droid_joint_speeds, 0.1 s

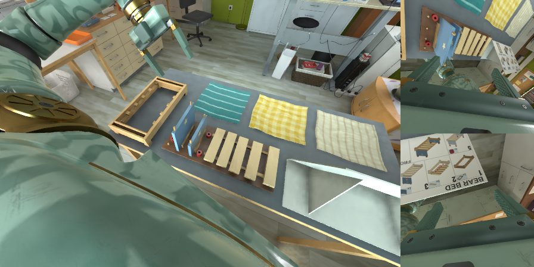R joints 141 38 -141 70 -111 130 -51, 478 -426 386, -20 -28 -94, 32 -93 20, 110. L joints 44 84 -22 110 157 -107 85, 370 351 311, 8 -58 -81, 37 -74 57, 110. Torso joints 421. Base. Head 37 56. Camera 96 44 545, 44 34 -83, 60 -80 0

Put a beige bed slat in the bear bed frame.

[0.04, -0.01, -0.01, 0.00, 0.00, 0.03, -0.02, 0.00, 0.90, -0.95, -0.94, -0.20, -0.18, -0.05, 0.59, 0.00, -0.011, 0.000, 0.000, 0.00, 0.00, 0.00]
